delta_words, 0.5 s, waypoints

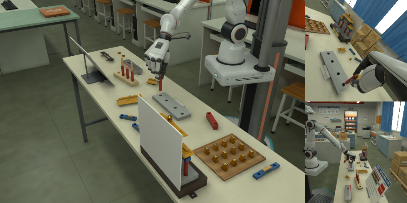R 24 653 1320, -4 100 -5, -51 -7 -86, 2, tips 22 50 176, 23 82 178, 9 64 89, -15 61 80, -31 59 72. Base. Camera 781, -1 52 86, 100 2 0

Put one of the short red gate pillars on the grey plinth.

R right 1 down 20 near 1 tipaway 0 close 1t501511497i501490497m500500500r500500500l501499501 B500500500
